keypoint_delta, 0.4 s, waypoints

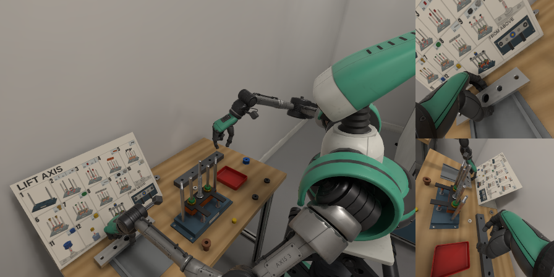R 69 536 840, 1 100 1, -95 1 -31, 17, tips 15 25 124, 15 69 125, 6 44 74, -10 40 66, -21 39 59. L -269 712 517, 1 100 0, 78 0 -63, 38, tips 15 -21 124, 23 -74 125, 6 -74 125, -10 -41 58, -21 -40 52. Base. Camera 1498, 1 51 86, 100 -1 0

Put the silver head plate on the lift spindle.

R501499500495501498503501501t500500500i500500500m500500500r500500500l500500500 L513454506487500510511500491t503469491i498516497m499516495r499500499l500499499 B500500500
